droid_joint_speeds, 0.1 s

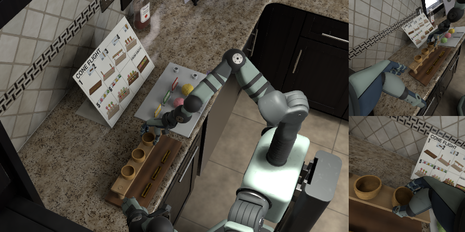R joints 124 19 63 109 53 17 21, 539 -8 118, 10 42 -90, 97 -25 0, 49, tips 13 8 105, 18 70 106, 3 70 105, -10 64 102. L joints 167 81 57 107 84 -37 -64, 381 331 258, -14 -39 -91, -94 33 0, 81, tips 13 10 103, 18 -89 104, 3 -90 105, -11 -90 102. Torso joints 738. Base. Camera 64 819 1506, 25 -56 -79, -90 -43 2

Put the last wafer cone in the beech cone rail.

[0.00, 0.00, 0.00, 0.00, 0.00, 0.00, 0.00, 0.36, 0.000, -0.011, 0.000, 0.000, 0.019, 0.000, 0.000, 0.000, 0.000, 0.000, 0.000, 0.000, 0.00, 0.00, 0.00, 0.00, 0.00, 0.00, 0.00, 0.00, 0.000, 0.000, 0.000, 0.000, 0.000, 0.000, 0.000, 0.000, 0.000, 0.000, 0.000, 0.000, 0.000, 0.000, 0.000, 0.00]
